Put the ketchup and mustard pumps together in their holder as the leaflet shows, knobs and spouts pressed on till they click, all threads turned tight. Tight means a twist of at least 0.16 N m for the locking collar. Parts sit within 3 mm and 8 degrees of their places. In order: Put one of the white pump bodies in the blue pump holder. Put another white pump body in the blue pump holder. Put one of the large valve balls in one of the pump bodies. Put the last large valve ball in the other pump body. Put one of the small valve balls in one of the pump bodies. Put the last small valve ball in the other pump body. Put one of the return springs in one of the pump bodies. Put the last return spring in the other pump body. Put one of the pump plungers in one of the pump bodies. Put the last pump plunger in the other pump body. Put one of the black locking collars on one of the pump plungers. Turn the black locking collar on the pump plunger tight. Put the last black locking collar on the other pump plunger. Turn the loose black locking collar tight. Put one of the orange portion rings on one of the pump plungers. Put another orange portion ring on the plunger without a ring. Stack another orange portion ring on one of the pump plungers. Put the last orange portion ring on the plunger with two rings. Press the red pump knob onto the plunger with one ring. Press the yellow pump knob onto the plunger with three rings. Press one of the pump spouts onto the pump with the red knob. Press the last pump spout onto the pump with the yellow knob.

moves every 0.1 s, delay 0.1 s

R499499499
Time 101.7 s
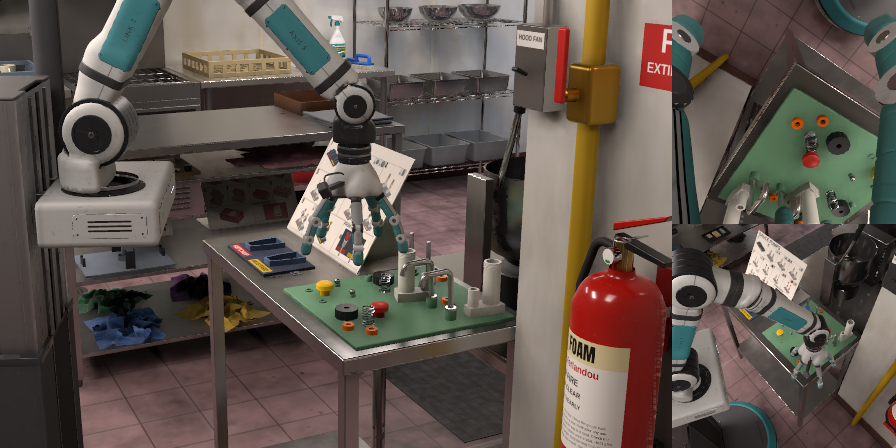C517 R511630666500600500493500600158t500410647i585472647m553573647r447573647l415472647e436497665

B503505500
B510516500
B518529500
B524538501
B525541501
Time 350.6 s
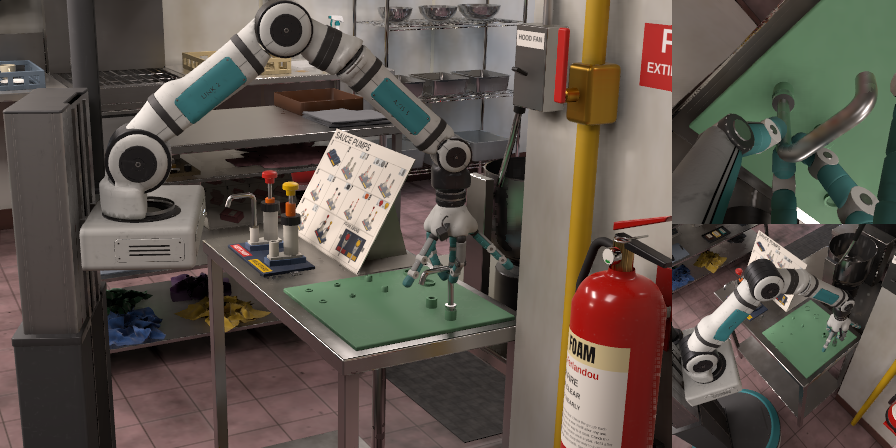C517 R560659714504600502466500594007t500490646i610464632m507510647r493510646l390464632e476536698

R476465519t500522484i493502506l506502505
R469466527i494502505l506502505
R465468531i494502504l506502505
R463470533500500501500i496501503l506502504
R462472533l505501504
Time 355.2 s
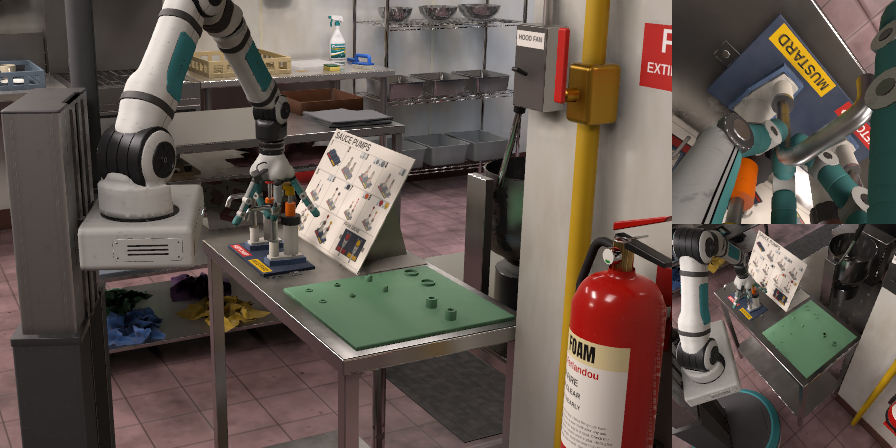C517 R465655802500600502467498594006t500491646i595469643m507509646r493510646l403468642e434523734

R499500498
R499496499
R499494499
R500494498
hold
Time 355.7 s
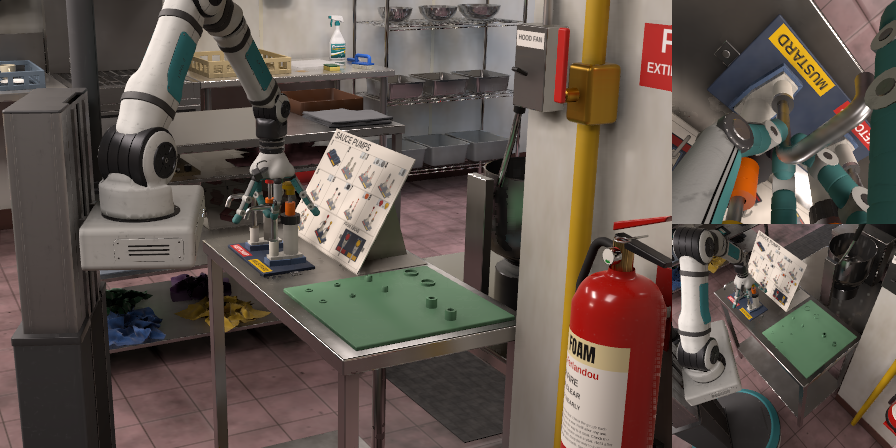C517 R465654802500600502467498594006t500491646i595469643m507509646r492510646l403468642e433523733

hold
hold
R499500499t500518487i503499498m490486489r510486489l498499499
R499502499t500507496i501500499m496495497r504495497l499500500
R499502499t500499500i501500500m500501500r500501500
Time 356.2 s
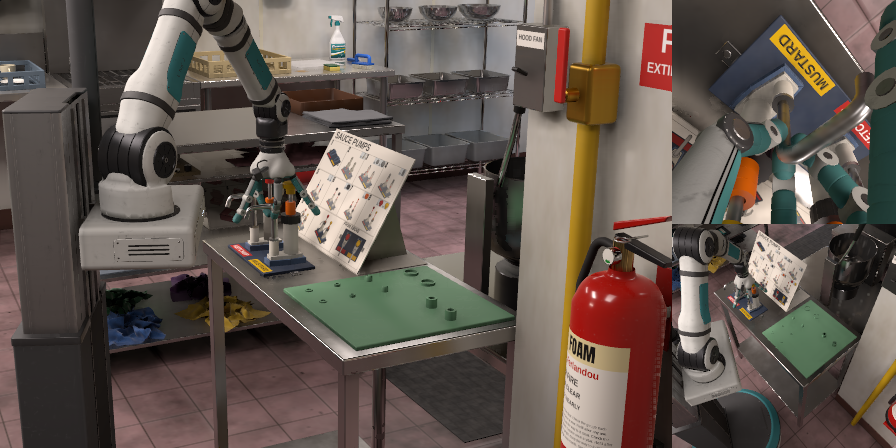C517 R465655802500600502467498594007t500490646i595469643m507509646r492510646l402468641e433523733

Rl501500501
Ri502499499m500501500r499501500
Rt500500499m500501499
Rt500496499i503499498m502502499r498502499l497499498
Rt500492499i507498495m504505499r496505499l492498495
Rt500492499i509497493m503505500r497505500l492498494
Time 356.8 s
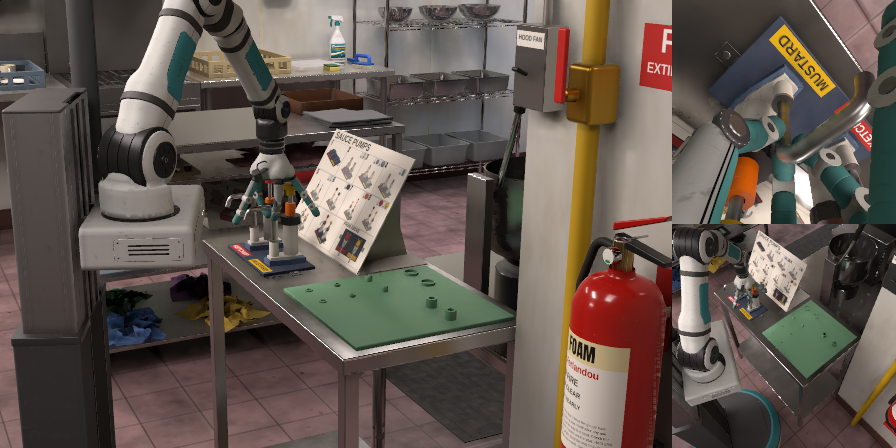C517 R465655802500600502467498594013t500486646i596469643m509512646r491512646l402468641e433523733

R499491499t500496501i514495489m502503501r498503501
R499478499r500501501l491497492
R496464497t500501501i509497493l491497492
R491453495l492497493
R483450491i504499496
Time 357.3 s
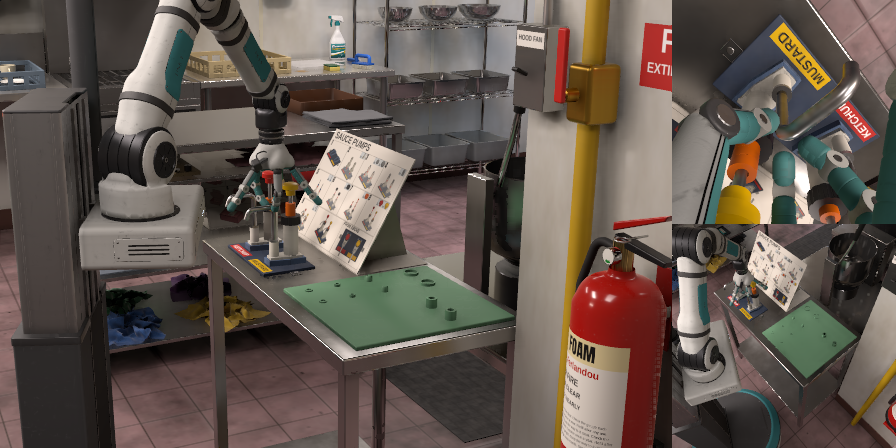C517 R464644802500600502467498594023t500481647i609464633m511515647r488516647l395466636e429518726

R474453486l496499496
R472460485l497499497
R476469488
R484481492
R493492496
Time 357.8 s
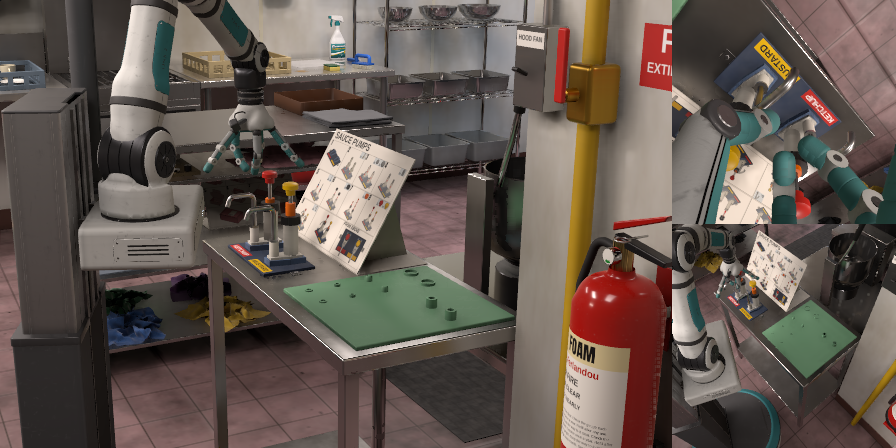C517 R452623796500600502467498594022t500481647i613463629m511515647r489516647l395466636e420510711

hold
hold
Rl495498496
hold
hold
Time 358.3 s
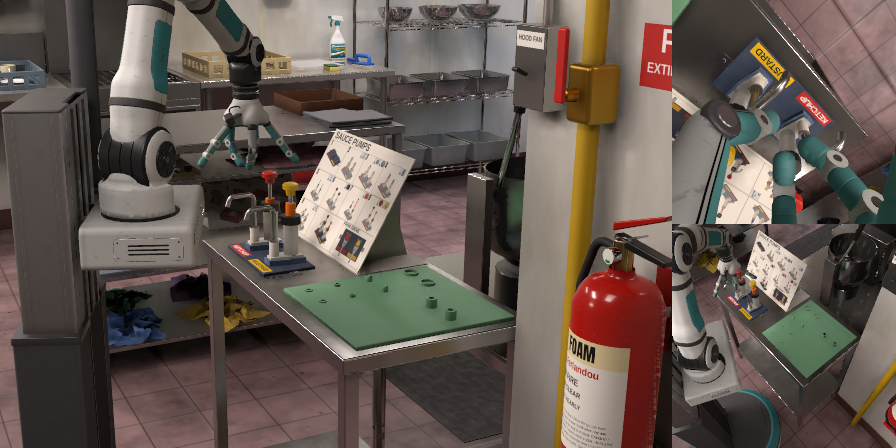C517 R452622796500600502467498594022t500481647i613463629m511515647r489516647l394465635e420510711

Rl496499497
Rl496499496
Rl496499496
Rl497499497
hold
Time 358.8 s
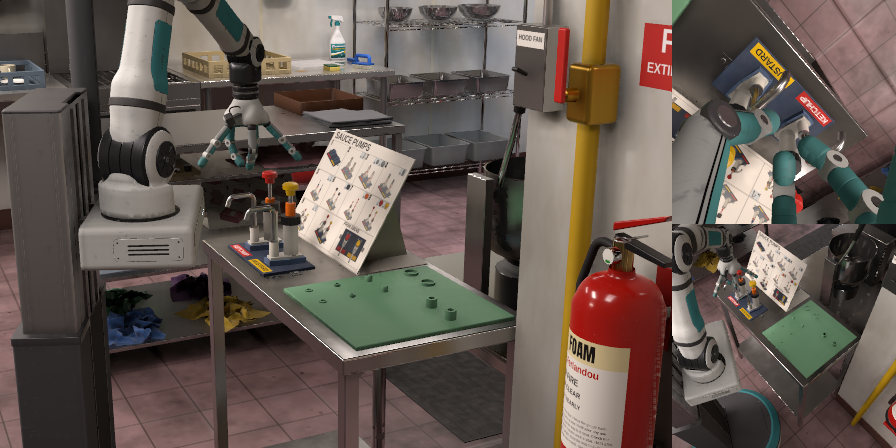C517 R452622796500600502467498594022t500481647i613463629m511515647r489516647l388464630e420510711

hold
hold
hold
hold
hold
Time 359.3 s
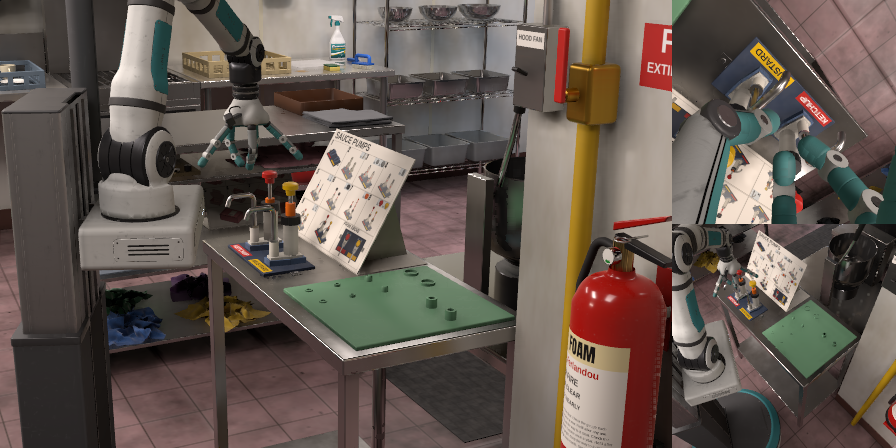C517 R452622796500600502467498594022t500481647i613463629m511515647r489516647l387463629e420510711

hold
hold
hold
hold
hold
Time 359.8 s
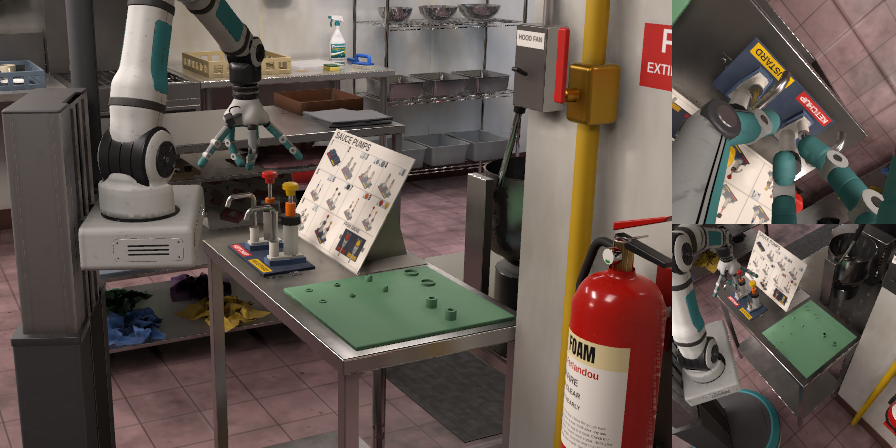C517 R452622796500600502467498594022t500481647i613463629m511515647r489516647l387463629e420510711

done
